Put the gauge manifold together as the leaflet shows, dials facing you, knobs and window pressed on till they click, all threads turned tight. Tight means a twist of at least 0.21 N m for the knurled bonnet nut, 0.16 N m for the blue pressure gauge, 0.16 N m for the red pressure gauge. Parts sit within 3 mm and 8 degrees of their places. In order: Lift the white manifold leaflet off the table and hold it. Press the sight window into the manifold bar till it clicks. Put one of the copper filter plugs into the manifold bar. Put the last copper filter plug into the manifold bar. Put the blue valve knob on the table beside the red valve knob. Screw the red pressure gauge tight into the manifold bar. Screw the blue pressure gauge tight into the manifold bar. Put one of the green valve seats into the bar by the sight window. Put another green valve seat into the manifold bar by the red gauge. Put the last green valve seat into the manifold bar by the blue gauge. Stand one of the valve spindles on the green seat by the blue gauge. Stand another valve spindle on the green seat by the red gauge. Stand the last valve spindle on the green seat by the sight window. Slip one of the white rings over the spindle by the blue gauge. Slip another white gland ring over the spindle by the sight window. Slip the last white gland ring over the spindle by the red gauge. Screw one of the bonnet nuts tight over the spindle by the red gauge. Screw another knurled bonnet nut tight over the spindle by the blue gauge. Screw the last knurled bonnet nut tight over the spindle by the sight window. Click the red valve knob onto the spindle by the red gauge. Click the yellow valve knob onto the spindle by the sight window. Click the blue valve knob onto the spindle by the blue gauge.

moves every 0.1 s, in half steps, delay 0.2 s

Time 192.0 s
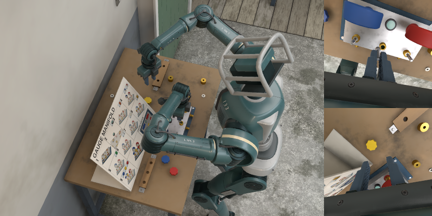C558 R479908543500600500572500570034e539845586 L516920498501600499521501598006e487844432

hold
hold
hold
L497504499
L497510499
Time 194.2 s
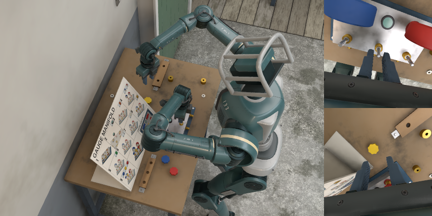C558 R474911547495600500565503576034e539848587 L516923497501600500521500598018e487845429

R416546531506462523500 L475508398
R413548518507462525500 L477520398498500501500
R410548508509462525500 L477524398
R409548496510464524500 L475526398
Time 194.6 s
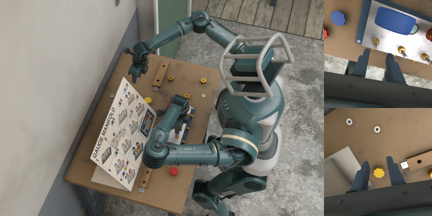C558 R457921555479598499541509591034e535857584 L511921477501600501521499598042e490845405

R410548485511464526500 L475526398
R414550471513466525500 L477526398e562524392
R420548466514468523500 L477526398e574524396
R438544469510476518500 L475528398
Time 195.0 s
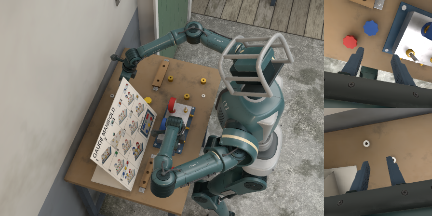C558 R438931554463593499514507599034e528867573 L506926455501600500521499598055e501851381

R461536480506484513500 L477530404
R482520489 L483532427
L490530453
L495518479
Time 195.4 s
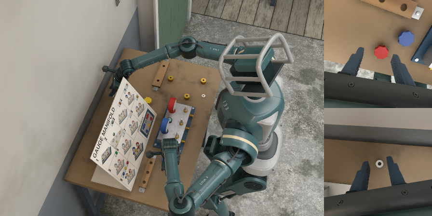C558 R427940549454589498498501600034e524874562 L502933435501600501521499598055e518858363

L498508494
R500500500
hold
R500504500
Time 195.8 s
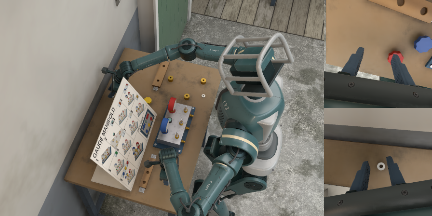C558 R426940549454589498497501600034e524874562 L501936431501600500521500598055e520860361

R503524501
R506542504
R506536504
R503520501
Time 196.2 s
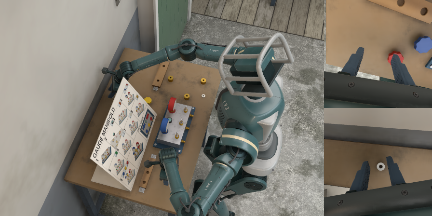C558 R427945549454589498497500600034e524876562 L501936431501600500521500598055e520860361

hold
L500500500
R500506500
hold
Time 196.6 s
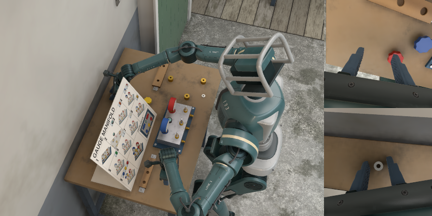C558 R427947549453588499498500600034e524878561 L501936431501600500521500598055e520859362

hold
hold
R500502500500500500466
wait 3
R500502494
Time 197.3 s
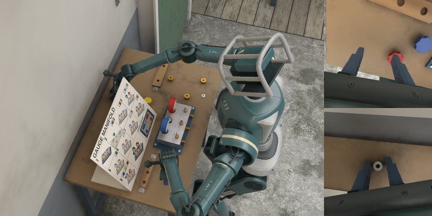C558 R427947550453588499498500600021e524877562 L501936431501600500521500598055e520860362

hold
hold
hold
R503478501
R509452501
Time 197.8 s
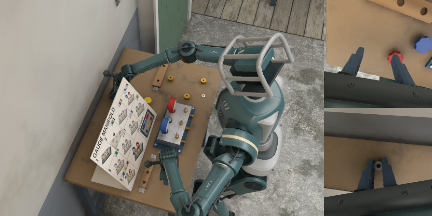C558 R427947549453588499498500600016e524877562 L501936431501600500521500598055e520860361

R534442507
R563452510e536440585
R585458513499498498500
R599462510
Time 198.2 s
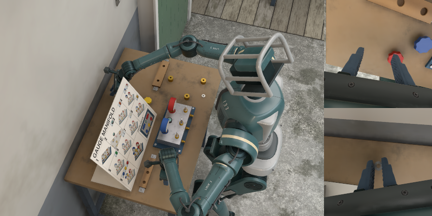C558 R434937550453588499498500600016e528868574 L501936431501600500521500598055e520859361

R605464497
R602462477
R596462458
R588462444
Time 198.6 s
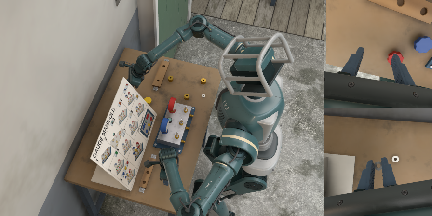C558 R453929550453588498497500600016e540857590 L501936431501600500521500598055e520859361

R581462436
R576460427
R574460419e490466482
R568462417
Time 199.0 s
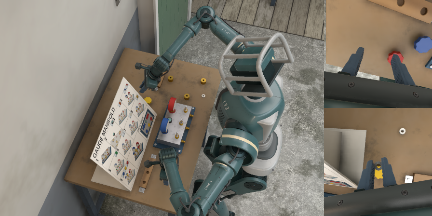C558 R471921538453588498497500600016e544851593 L501936431501600500521500598055e520859361

R566464416
R565468414
R565472412
R563476408
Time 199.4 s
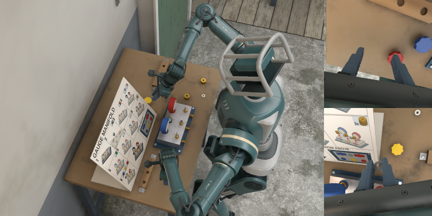C558 R486913520453588498497500600016e539845586 L501936431501600500521500598055e520859362

R561488409
R561502407501500497500e453484413
R555522409
R546544412500500500500
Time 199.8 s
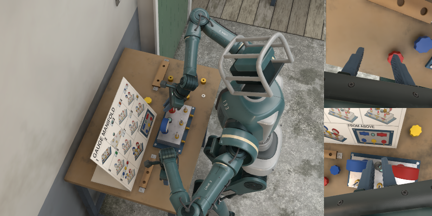C558 R499909500453588498497500600016e530841571 L501936431501600500521500598055e520859362

R533556431
R520556459
R509540482
R502520495
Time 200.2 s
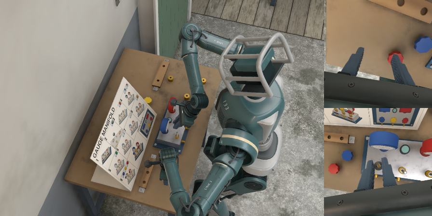C558 R508918484454589499497500600016e522846553 L501936431501600500521500598055e520859362

hold
hold
hold
R498502501
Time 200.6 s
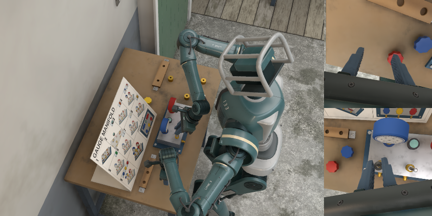C558 R509922483454589499497500600016e521848552 L501936431501600500521500598055e520859362

R497506499
R497510499
R500512500
hold
hold
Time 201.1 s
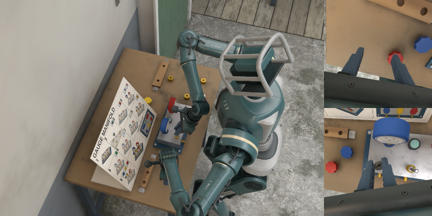C558 R508924482454589499497500600016e521849552 L501936431501600500521500598055e520859362

hold
R500524500
R500544500
R500538500
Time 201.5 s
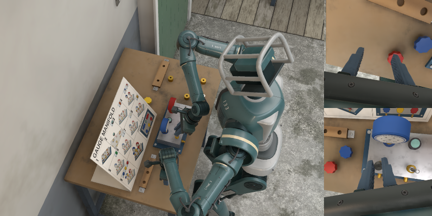C558 R508925483453589499497500600016e521850552 L501936431501600500521500598055e520859362

R500518500500500500510
hold
hold
hold
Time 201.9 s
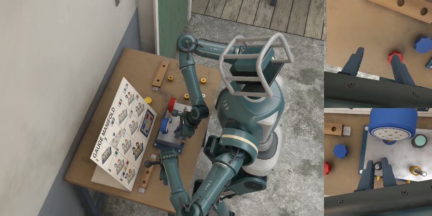C558 R508931483454589499497500600023e520853550 L501936431501600500521500598055e520859362

R500494500
R500474500
R498448501
R497422510499502498500
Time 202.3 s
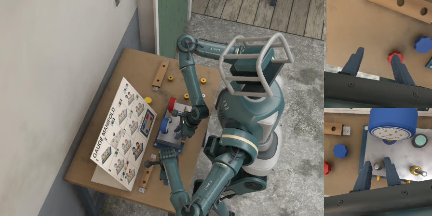C558 R508930483454589499497500600026e520852551 L501936431501600500521500598055e520859362

R491406524499504496508
R482416551498506494500
R471440576497508492500
R462474592497508491500
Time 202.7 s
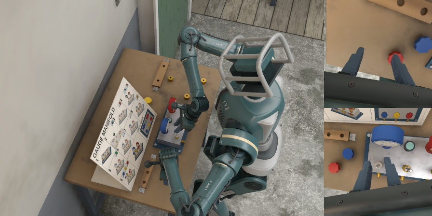C558 R507913486455589499499501600031e525841560 L501936431501600500521500598055e520859361

R454500599499508490500
R449518598499508490500
R446524595498510488500
R443526592498510488500
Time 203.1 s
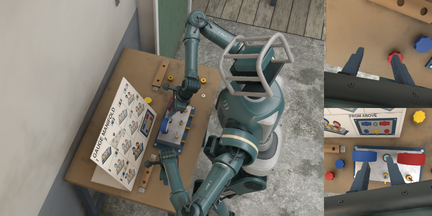C558 R499909506461592500505503600034e535843580 L501936431501600500521500598055e520859361

R438526589499510490500
R435528586500510489500
R430526584500508489500
R426526581499508490500e499516503
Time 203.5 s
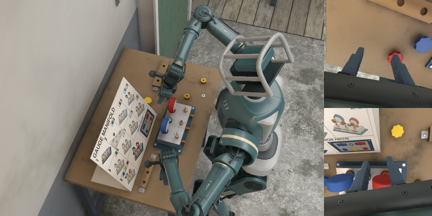C558 R486915526470595500512504599034e541849589 L501936431501600500521500598055e520859361

R423526578499510490500
R419526573501510491500
R416526569501510491500
R414530564501508491500
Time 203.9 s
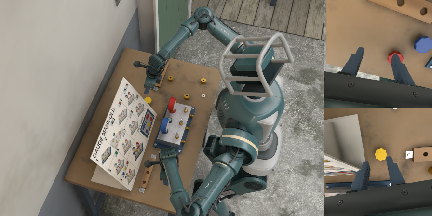C558 R468921545479598502520503598034e539854588 L501936431501600500521500598055e520859362

R414536557501508491500
R427546545502508493500
R438552534501508496500
R455556524501506496500
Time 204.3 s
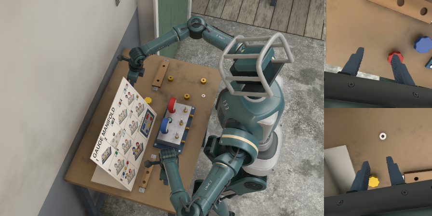C558 R452927557486599503526501597034e529862576 L501936431501600500521500598055e520859362

R477556512
R492546503
R497524499
R499506498501500502500
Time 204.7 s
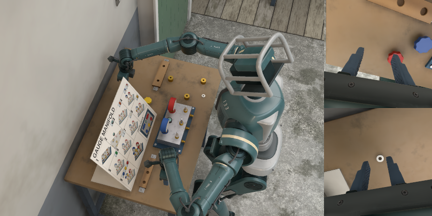C558 R445939561489599503529500596034e524871565 L501936431501600500521500598055e520859362

R499500498
hold
R500510500
R504530501
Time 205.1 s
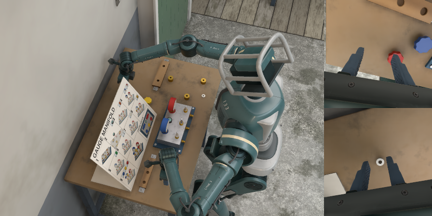C558 R445941561488599503529500596034e524871565 L501936431501600500521500598055e520859362

R507540502
R505530502
R503514501
R499504498
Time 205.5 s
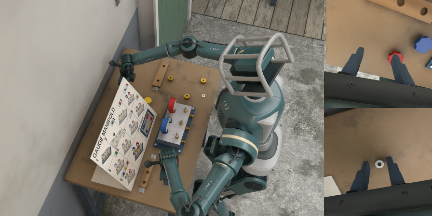C558 R446947562489599503529500596034e525874565 L501936431501600500521500598055e520859362

hold
hold
R500502500
R500502500500500500466
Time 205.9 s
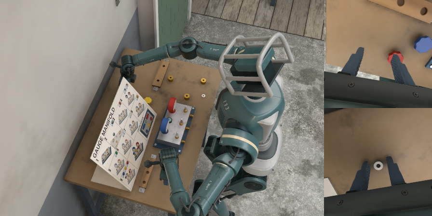C558 R446947562488599504529500596034e525875565 L501936431501600500521500598055e520859362

hold
R499500498
hold
hold
hold
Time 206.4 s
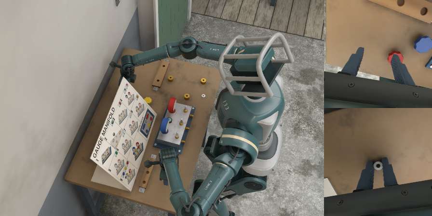C558 R446947562488599504529500596016e525874565 L501936431501600500521500598055e520859362

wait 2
R500476500
R500448500
R502418499
R505402496
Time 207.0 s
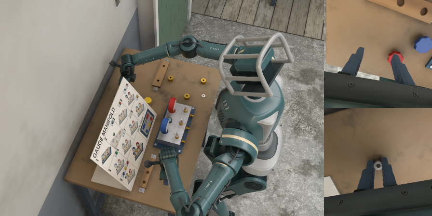C558 R446942562488599504529500596016e525871567 L501936431501600500521500598055e520859362

R513394489
R524398479
R541412467
R556426453
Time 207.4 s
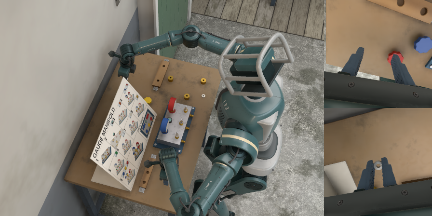C558 R449921559488599504529500596016e528859574 L501936431501600500521500598055e520859362

R568452440e529456534
R576476433e527464529
R581492429
R583500429
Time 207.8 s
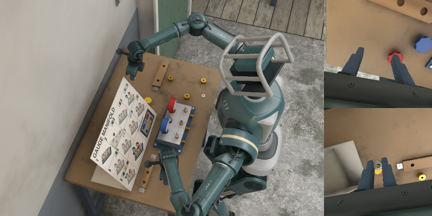C558 R462909547487599504529500596016e534849581 L501936431501600500521500598055e520859362

R583502427
R583504427
R583502427
R583502427
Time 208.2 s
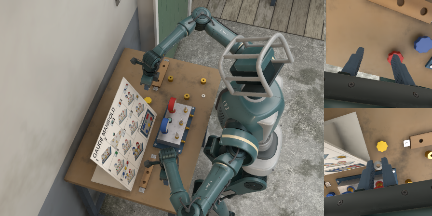C558 R480909532487599504529500596016e537846584 L501936431501600500521500598055e520860361

R583502427e492482482
R583504427e487482475
R583508427e481488471
R581514429e477492464
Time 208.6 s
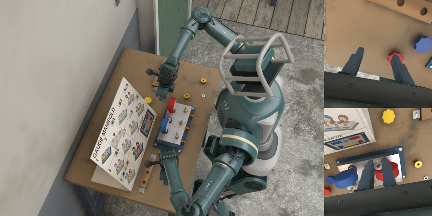C558 R497909516487599504529500596016e536842581 L501936431501600500521500598055e520860361

R575532436
R561550445499500498500
R537556466
R515552488
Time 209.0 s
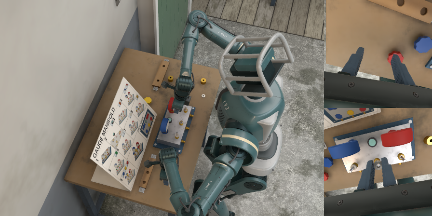C558 R514917501488599504529500596016e530843572 L501936431501600500521500598055e520859362

R504532499
hold
hold
hold
